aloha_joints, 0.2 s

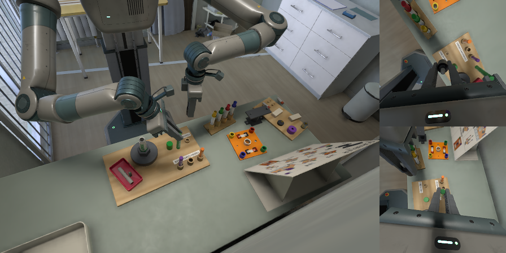R joints 52 19 -54 102 -118 83 -12, 605 52 227, 13 52 -85, 97 -22 1, 15. L joints 75 38 -88 122 -105 90 154, 493 149 204, 1 0 -100, 95 -33 1, 31. Torso joints 810. Base. Camera 992 -122 847, -53 29 -80, 39 92 8
[1.305, 0.667, -1.534, 2.121, -1.825, 1.568, 2.690, 0.25, 0.905, 0.329, -0.945, 1.788, -2.053, 1.449, -0.208, 0.12, 0.810, 0.000, 0.000, 0.000]

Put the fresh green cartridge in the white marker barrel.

[1.305, 0.666, -1.534, 2.121, -1.826, 1.569, 2.691, 0.00, 0.834, 0.459, -0.900, 2.028, -2.107, 1.496, 0.019, 0.08, 0.810, 0.000, 0.000, 0.000]
